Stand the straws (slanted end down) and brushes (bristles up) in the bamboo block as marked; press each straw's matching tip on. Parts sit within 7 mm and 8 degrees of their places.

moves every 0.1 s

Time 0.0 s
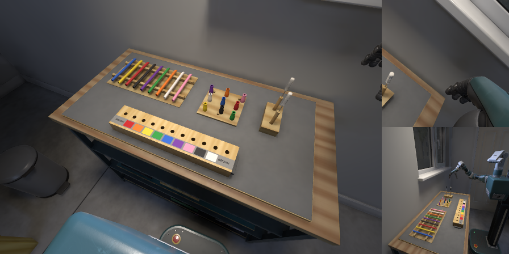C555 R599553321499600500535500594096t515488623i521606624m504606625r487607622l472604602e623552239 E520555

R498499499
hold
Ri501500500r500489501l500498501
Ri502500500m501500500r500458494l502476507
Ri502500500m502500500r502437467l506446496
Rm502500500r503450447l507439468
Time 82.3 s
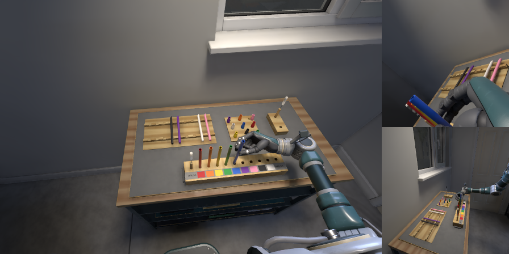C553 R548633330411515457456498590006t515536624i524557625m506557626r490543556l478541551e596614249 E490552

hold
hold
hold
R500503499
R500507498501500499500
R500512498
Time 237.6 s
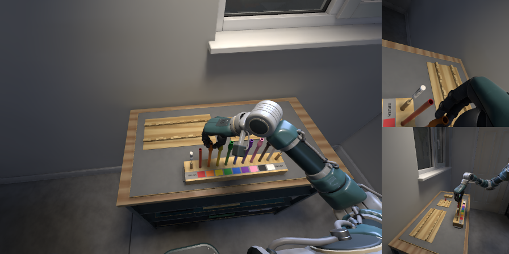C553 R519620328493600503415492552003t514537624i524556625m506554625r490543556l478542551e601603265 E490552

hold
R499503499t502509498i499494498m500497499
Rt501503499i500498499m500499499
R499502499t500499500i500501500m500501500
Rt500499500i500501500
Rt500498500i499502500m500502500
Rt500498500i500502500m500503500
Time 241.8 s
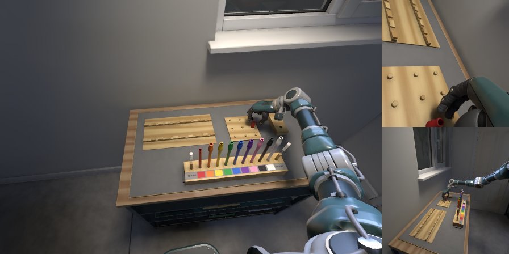C553 R580658385498600501425498566023t515528624i524566625m507565625r490540566l478539560e588597291 E490552

R499510499
R499504499
R499500498
hold
hold
hold
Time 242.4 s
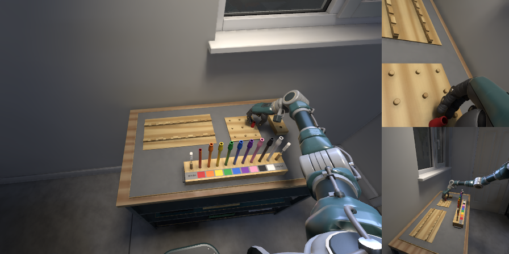C553 R580660385498600501425498566023t515528624i524566625m507565625r490540566l478539560e586597291 E490552

hold
hold
R499498498
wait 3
Rt500505500i500495500m500496500
hold
Ri500495500m500496500
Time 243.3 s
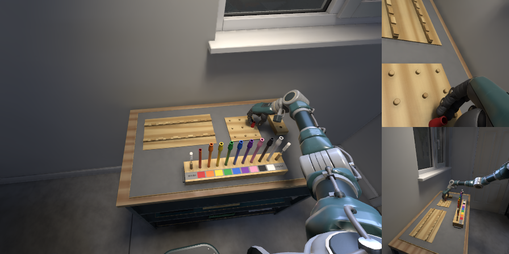C553 R580660385498600501425498566015t515532624i524561625m507562625r490540566l478539560e587597291 E490552

Rt500504500i500495500m500495500
Rt500504500i500495500
Rt500504500i500495500m500495500
Rt500504500i500495500m500495500
Rt500499500i500499500m500495500
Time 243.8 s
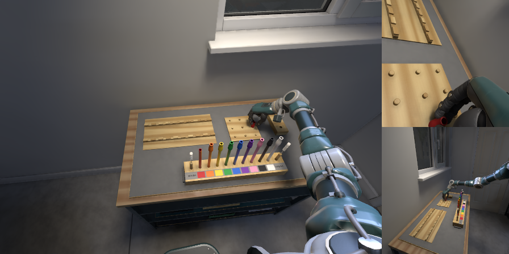C553 R580660385498600501425498566007t515535625i524556626m507557626r490540566l478539560e587597291 E490552

Rt500504499i499498499m500499499
Rt501510497i499496498m499498498r500500498l501500498
Rr500500497
Rl501500497
Rt501509497i499495498m500496498r500500497
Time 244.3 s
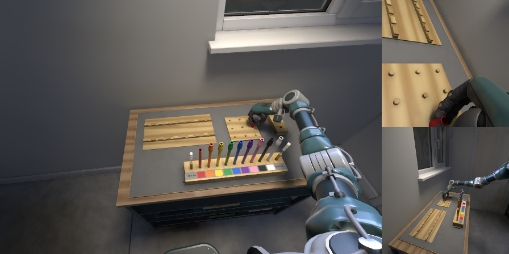C553 R580660385498600501425498566005t515536624i524556626m506556625r490540563l479539557e587597291 E490552

Ri498494498r500500497l501500497
Rr500500497
Rr500500497l500500498
Rt501509497r500501497l500500498
R499493498t501510497l500500498
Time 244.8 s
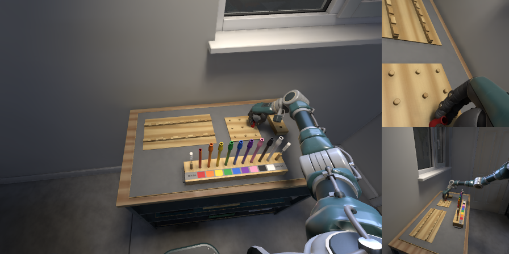C553 R580660385498600501425498566004t515537624i524556626m506556625r490540559l479539554e587597291 E490552

R498482498r500501498l500501498
R494470494501499500500i499493498
R488460488501498500500r499501498l500501499
R481455483500496500500l500501499
R476454480500495500500t501512496i498493497m500495498r500501499
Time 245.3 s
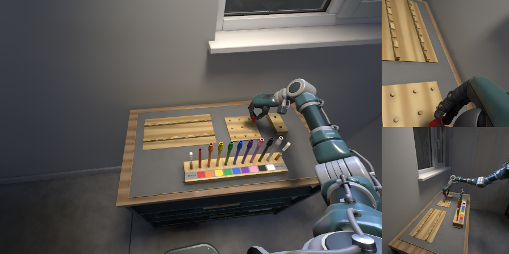C553 R574641380498600503422497563004t515537624i524555626m506556625r490541556l478541552e594597285 E490552

R473457477499495501500r500502499l500501499
R473458476499495501500
R472459476500494501500
R470461474500493501500
R468463473499493501500
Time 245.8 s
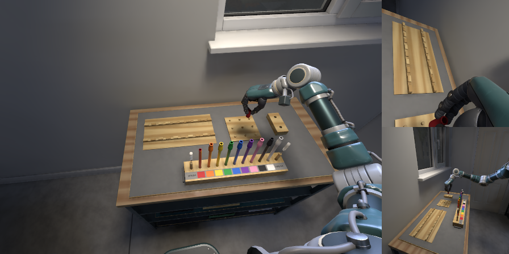C553 R559619367497600503416496554004t515537624i524555625m506556625r490543556l478542551e601594279 E490552

R467466472499493500500
R465469470499493501500
R463472469500492501500
R462476468500492501500
R460482466499492501500
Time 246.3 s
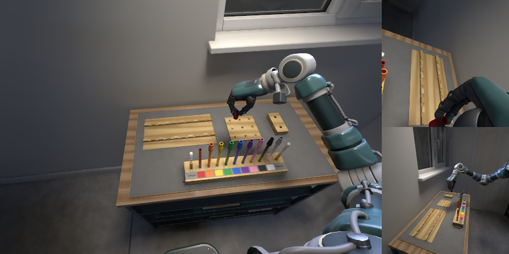C553 R540604351496600502409495541004t515537624i524555625m506556625r490543556l478542551e602592279 E490552

R459488465499491501500
R458495465499491501500
R458502465500491501500
R459508465500491501500
R462513467500492501500t503512497
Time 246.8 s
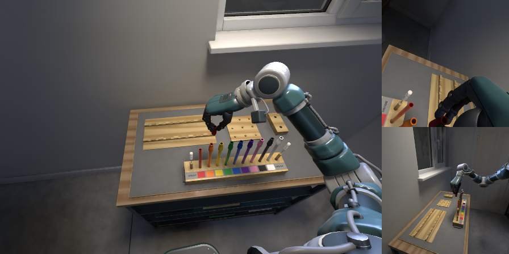C553 R519605332495600501403495526004t515537624i524555625m506556625r490543556l478542551e598597280 E490552

R468517472499494501500
R476518479499495500500
R485516487500497500500
R492511493
hold
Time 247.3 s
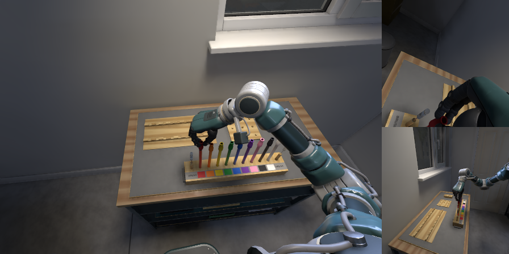C553 R510612325494600500402495520004t515537625i524556625m506556625r490543556l478542551e594602279 E490552

hold
hold
R499500499500499500500
hold
R500502498503500502500
R501504497506500504500
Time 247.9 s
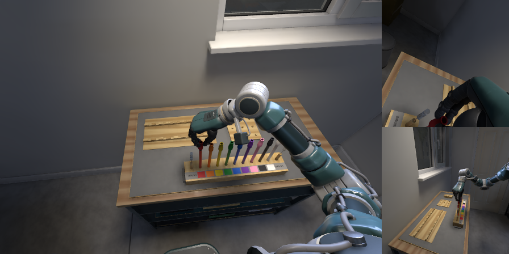C553 R510613325493600501402493519004t515537625i524556625m506556625r490543556l478542551e595602277 E490552

R503505495509500506500
R504506495510500507500
R503506496508500506500
R501506497506500504500
R499505499
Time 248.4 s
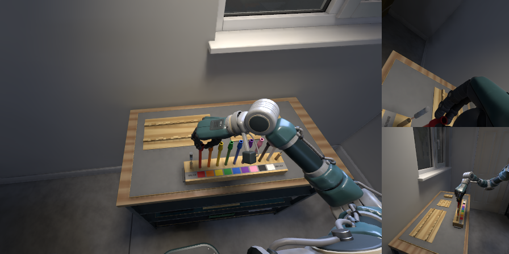C553 R511616324483597516404480518004t515537625i524556625m506556625r490543556l478542551e601604266 E490552

R497504501
R497502502499500499500
R497500501497500497500
R496499501494500495500
R495499503492500493500
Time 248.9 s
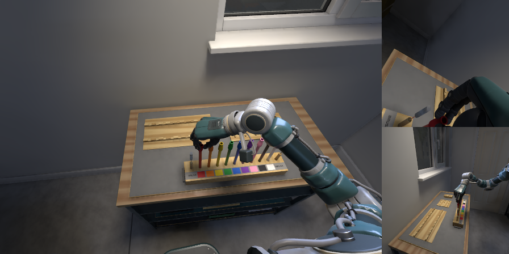C553 R510617325487598512403484518004t515537625i524556625m506556625r490543556l478542551e598604270 E490552

R495500503491500493500
R496501502492500493500
R497501501494500495500
R498501501496500496500
R499500500498500498500
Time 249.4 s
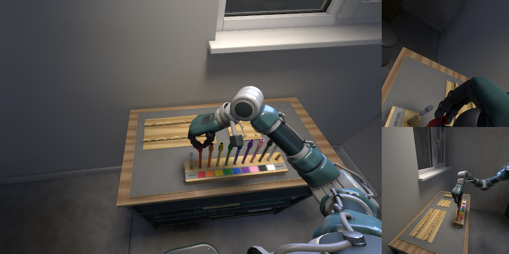C553 R509618326497600499402497519004t515537625i524556625m506556625r490543556l478542551e593603279 E490552

R499500499499500499500t501512496
hold
hold
hold
R499500499
R499501499
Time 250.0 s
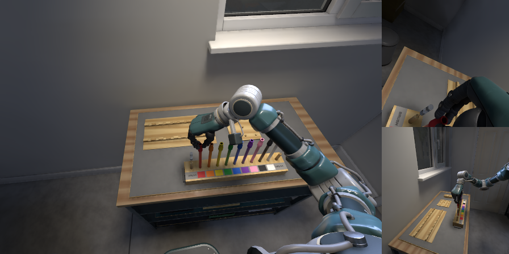C553 R509618326498600498402498519004t515537624i524556625m506556625r490543556l478542551e593603279 E490552

hold
hold
hold
R499503498501500501500
R500505498
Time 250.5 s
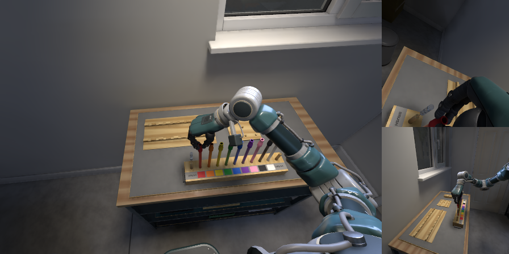C553 R509619326497600498402497519004t515537624i524556625m506556625r490543556l478542551e593604279 E490552

R500507498
R500507498501500500500
R499505498
hold
hold
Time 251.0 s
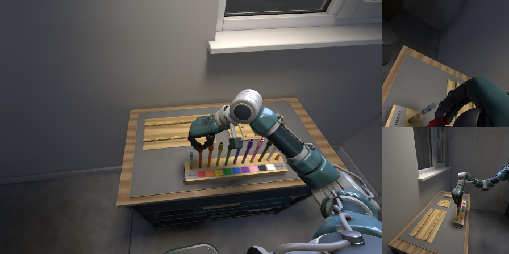C553 R509620327496600500402497519004t515537624i524555625m506556625r490543556l478542551e594604278 E490552

R501503498503500501500
R502501496506500503500
R502500495507500504500
R502498495507500504500e509502482
R501498496506500503500e507502485
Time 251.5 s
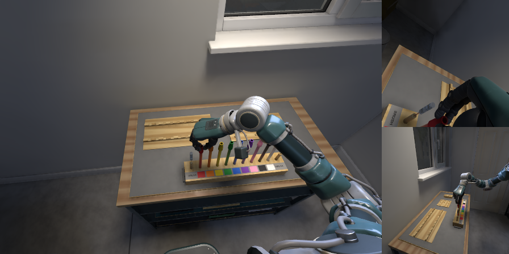C553 R511620325491599510402489519004t515537624i524555625m506556625r490543556l478542551e597604272 E490552

R500498496504500502500
R500499497503500501500
hold
R500502498
R500503498
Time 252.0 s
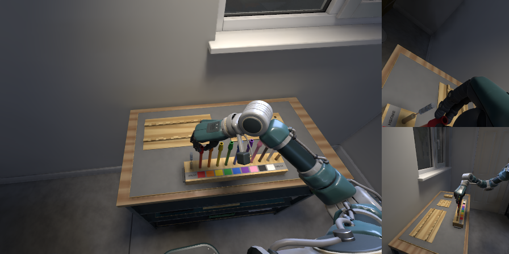C553 R511620325489599514403487518004t515537624i524555625m506556625r490543556l478542551e599605268 E490552

R499503498
hold
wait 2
R500503499t501506498i499496499m500497499
Rt500499500i500499500m500499500
R499504499500500500500i500501500m500501500
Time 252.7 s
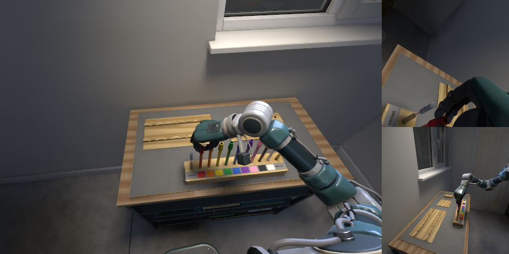C553 R511620325489598514403487518006t514536624i524556626m506557625r490543556l478542551e599605268 E490552

Rt500499500i500502500m500502500
Rt500499500i500503500m500503500
R498500499t500498500i500503500m500503500
Rt500497500i500503500m500503500
Rr500499502l500499501
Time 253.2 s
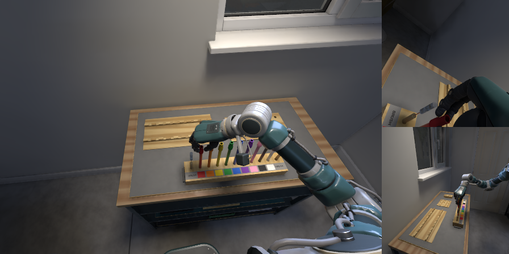C553 R511621325489598514403487518013t514533624i524560626m506561625r490543556l478541551e599605268 E490552

Rt501499500r500498504l500499504
Rr500499503l500499503
Ri499500500r500499506l501499505
hold
Rr500500504l500500503
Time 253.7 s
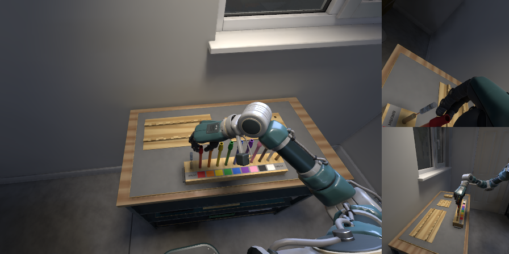C553 R511621325489598514403487518014t515532624i524561626m506561625r490541563l478540557e599605268 E490552

Rr500500502l500500502
Rr500500502
Rl501500501
Rl501500501
Rr500499501
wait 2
R499499499t500497500i500504500m500503500
R499497499
R498491500497500498500t500497500m500503500
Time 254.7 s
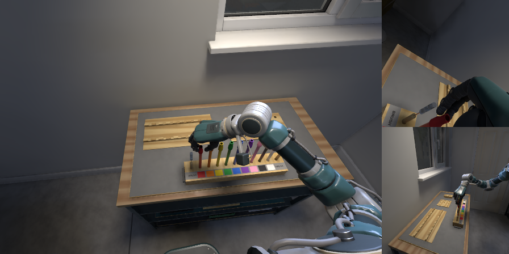C553 R511621325489598514403487518017t515531624i523563626m506563625r490540566l479540559e599605268 E490552

R498485500493501495500
R500481502491504494500
R503481502491508495500
R506488502494514497500
R509496501497518498500
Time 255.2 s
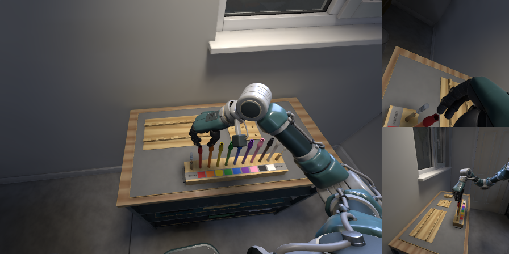C553 R512613325497600500405497531021t515529625i523565626m507565626r490540566l479540559e596602277 E490552

R510499501498519499500
R510500502499519499500
R509500503499518499500
R508501503499516499500
R505507501499512499500
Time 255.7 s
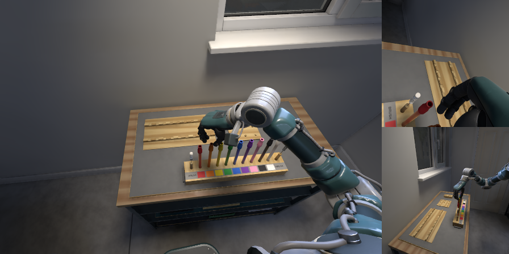C553 R517613327498600497419500558021t515529625i523565626m507565626r490540566l479540559e599601273 E490552

R503514500500507499500e500507490
R501517499
R499515499
R499509499
R499503499500500500500
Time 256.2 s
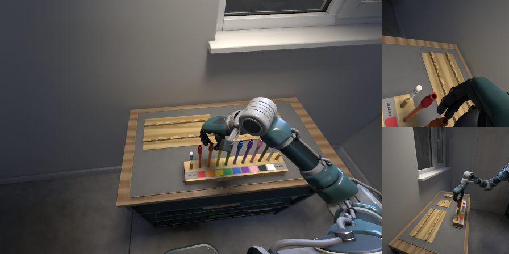C553 R519620328498600497424501565021t515529625i523565626m507565626r490540566l479540559e599604269 E490552

hold
hold
R499499498t500506500i500494500m500494500
hold
Rt500506500i500494500m500494500
R499500498t500505500i500494500m500494500
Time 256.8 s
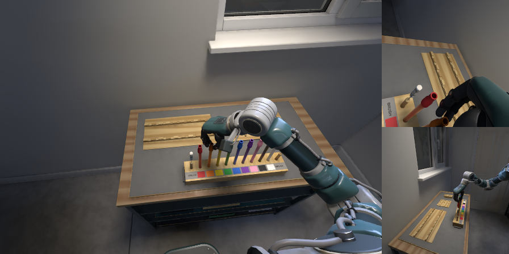C553 R519620328498600497424501565010t515534625i524559626m507559626r490540566l479540559e599604269 E490552

Rt500505500i500494500m500494500
Rt500500499i500493499m500499499
Rt500505498i500498499m500497498
Rt501510496i499497498m499496497r500500498l500500499
Rt501512497m499495498r500500497l500500497
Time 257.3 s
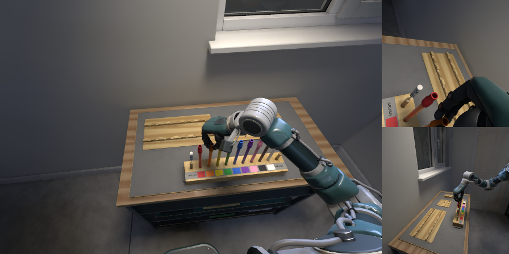C553 R519620327498600497424501565005t515535624i524554626m507557625r490540566l479540559e599604269 E490552

Rt501510497r500500497
Rr500500497l501500498
Ri499496499r500500497l501501498
Rr500500497l501501498
R500499497503500501500
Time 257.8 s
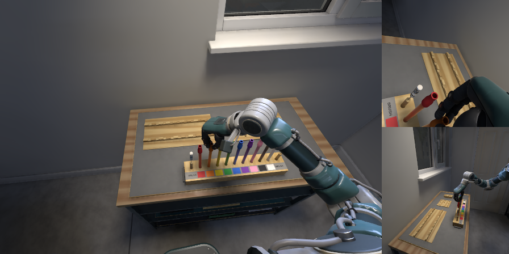C553 R519620327498600497424501565005t515537624i524555626m506557626r490540561l479540555e599604269 E490552

R500498496507500502500r500501497l500500498
R500498495509500503500
R500498495508500504500
R500499496506500503500t501508498r500501498l500501498
R500499496504500501500
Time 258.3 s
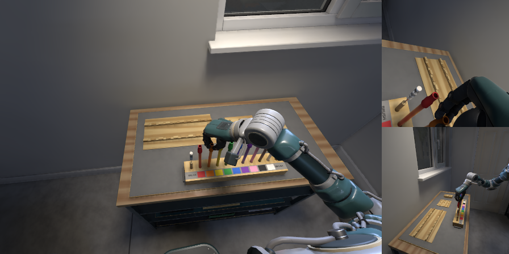C553 R520619326493599509425489565004t515537624i524555626m506557626r490541558l479540553e603603261 E490552

hold
R499500497501500500500r499501499
R499502498
R500504498
hold
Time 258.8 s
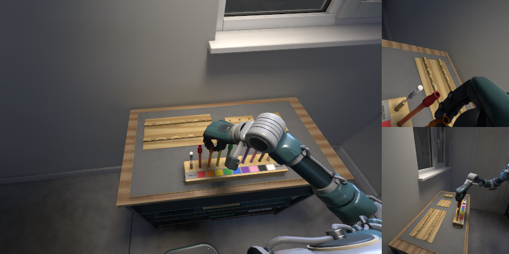C553 R520620326493599512425487565004t515537624i524555626m506557626r490542556l478542551e604603259 E490552

hold
R499501499500500500500t501509497i499494498m500493497r500501500
Rt501511497
Rt501509497i499495498m500494497
R499502498t500503499i499499499m500498499
Rt500499500i500501500m500501500r500499500
R499502499t500498500i500502500m500502500
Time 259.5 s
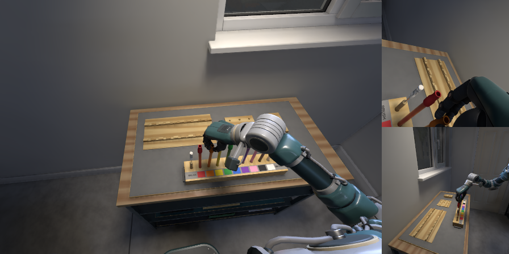C553 R520620326492599512425487565006t515536624i524556626m506558626r490542556l478542551e604603259 E490552

Rt500498500i500502500m500502500
Rt500498500i500503500m500503500
R498500499t500497500i500503500m500503500
R498499500t500498500i500504500r500500501l500500501
Rm500501500r500500503l500499501
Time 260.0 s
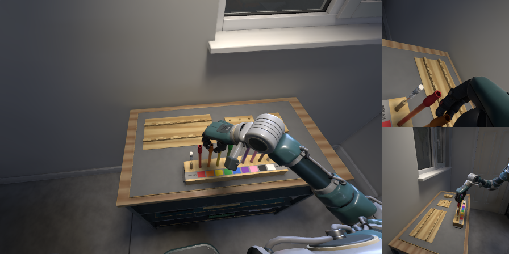C553 R520621326493599512425487565014t515533624i524560625m506562626r490542557l478541552e604604259 E490552

Rm500499500r500499503l501498505
Rr500499507l500499503
hold
Rl500500502
Rr500500502
Rr500500502
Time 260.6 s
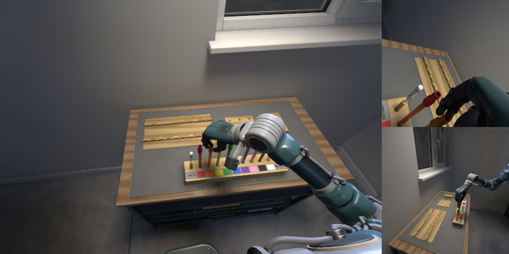C553 R520621326493599512425487565014t515533624i524561625m506561626r490540565l478540557e604604259 E490552

R499500499l500500502
Rt500497500i500502500m500503500
Rt500496500i500503500m500504500
R498497499l501500501
R498489499497500499500
R500481500493501497500
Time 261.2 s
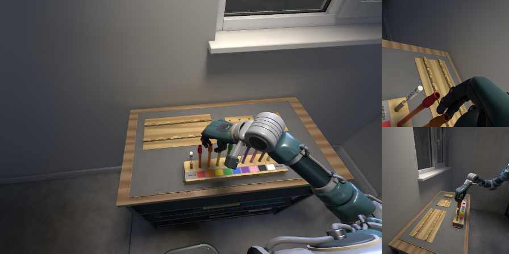C553 R519620326493599511425487565020t515529624i524564625m506565626r490540566l479540559e603603261 E490552

R510480504491504496500l500499501
R520486506491506496500
R520499505494506497500
R513511502498504498500
R506516500
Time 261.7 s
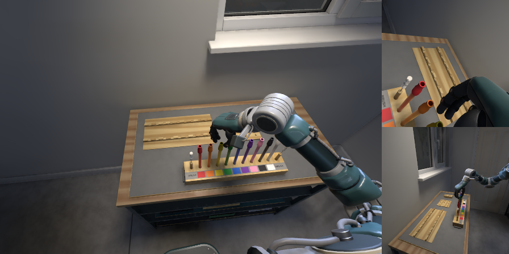C553 R527616328499600498430500571021t515529624i524564625m506565626r490540566l479539560e605599266 E490552

R501514499500501499500
R499508499
hold
R499500499
hold
Rt500502500i500497500m500496499
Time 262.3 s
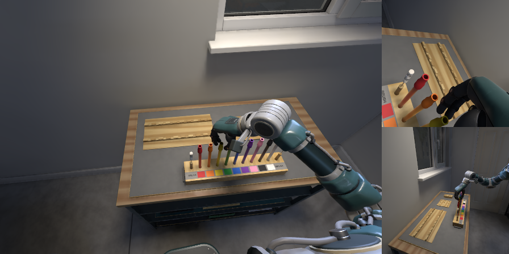C553 R528620328499600498430501572021t515529624i524564625m506565626r490540566l479539560e605599264 E490552

Rt500505500i500495500m500494499
Ri500495500
Rt500504500i500494500m500495500
Rt500504500i500494500m500496500
Rt500504500i500494500m500496500
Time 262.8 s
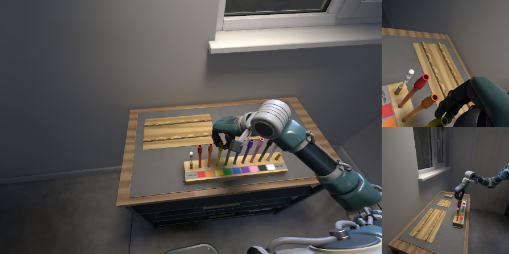C553 R528620328499600498430501572008t515534624i524557626m506558625r490540566l479539560e605599264 E490552

Rt500499500i499494500m500495500
R499500498t500503499i499498499m500499499
Rt501509497i499497498m500498498r500500498l500501498
Rt502515495i499497497m500497497r500500497l501500497
Rt502513496l501501497
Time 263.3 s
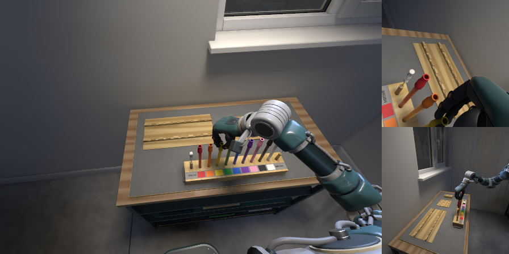C553 R528620328499600498430501572005t515536624i524555625m506556625r490540564l479539558e605599264 E490552

Ri498494498m500495498r500500497l501501497
R499499499t501510497m499494498r500500497
Rr500500497l500500498
Rr500500497l500500498
hold
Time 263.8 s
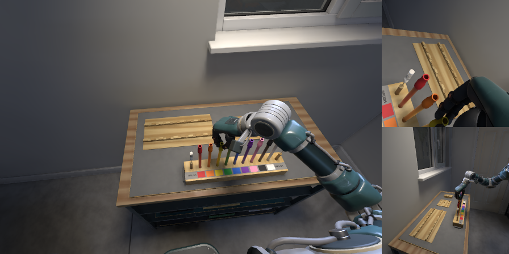C553 R528620328499600498430501572004t515536624i523555626m506556625r490540560l479540554e605599264 E490552

R500499498503500502500r500501497l500501498
R500498497506500503500
R501498495508500503500e506500480
R501498496508500503500t500511497r499501498l500501498
R500499496505500503500
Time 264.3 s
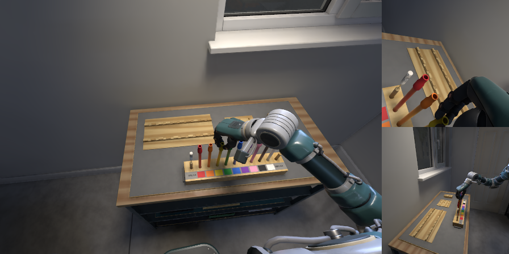C553 R529619327494599509431489572004t515536624i523555626m506556625r490542557l478542551e608600257 E490552

R500499497503500502500
hold
R499500498501500500500
R499502498501500500500
R500504497
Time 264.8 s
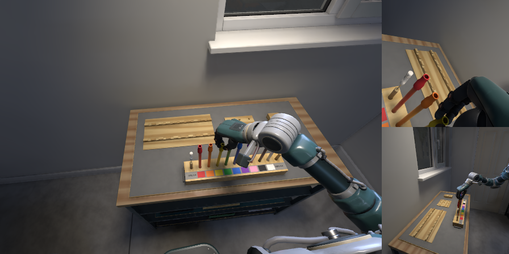C553 R529620327493599511431487571004t515537624i524555626m506556625r490542556l478542551e609599253 E490552

hold
hold
hold
R498502500t500507497i499495498m500496498r500501500
Rt500502499i500498499m500499499
Rt500499500i500501500m500501500r500499500
